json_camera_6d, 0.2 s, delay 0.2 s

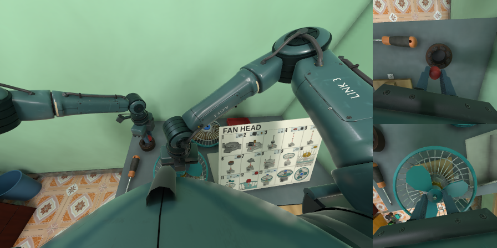R -21 159 455, 0 67 74, 100 -5 5, 37. L -185 66 604, 0 67 74, 20 -73 66, 26. Base. Head -8 48. Camera 1367, 0 -67 -74
{"right": {"position": [-0.021, 0.159, 0.455], "rotation": [-0.074, -0.740, 0.669, 0.997, -0.054, 0.051], "gripper": 0.037}, "left": {"position": [-0.185, 0.066, 0.604], "rotation": [-0.979, -0.149, 0.136, 0.202, -0.727, 0.656], "gripper": 0.026}, "base": [0.000, 0.000, 0.000], "head": [-0.141, 0.836]}

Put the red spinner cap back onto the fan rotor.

{"right": {"position": [-0.021, 0.162, 0.457], "rotation": [-0.075, -0.740, 0.669, 0.997, -0.055, 0.050], "gripper": 0.000}, "left": {"position": [-0.185, 0.066, 0.604], "rotation": [-0.979, -0.150, 0.136, 0.202, -0.727, 0.656], "gripper": 0.000}, "base": [0.000, 0.000, 0.000], "head": [-0.141, 0.836]}
